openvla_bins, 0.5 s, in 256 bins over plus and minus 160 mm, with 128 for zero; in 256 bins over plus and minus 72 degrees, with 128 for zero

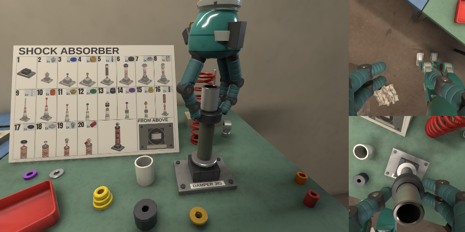R 62 -15 292, 0 90 44, 85 -23 47, 41, tips 0 -29 146, 12 29 147, -12 29 146. L -367 12 -115, 0 91 42, 79 -25 56, 60, tips 0 39 145, 12 -38 146, -12 -38 146. Base. Head -38 25. Camera 273, 0 -91 -42

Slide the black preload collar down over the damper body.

128 160 142 128 128 128 54 128 127 128 128 128 128 128 129 128 128 128 128 128 128 128 121 128 128 128 128 128 128 128 128 128 128 128 128 128 128
